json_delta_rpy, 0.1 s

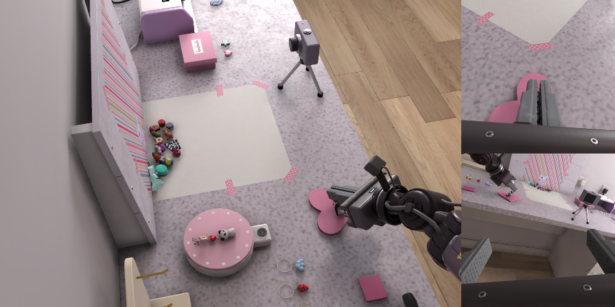R 341 -79 176, 27 95 -14, 88 -19 43, 110. L 387 460 54, 70 42 -57, 52 -85 0, 2. Camera -159 736 871, 64 -9 -76, -19 -98 -4

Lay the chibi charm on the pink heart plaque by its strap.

{"left": {"position": {"x": 4.6, "y": 3.4, "z": -1.9}, "grip": 0.00}}
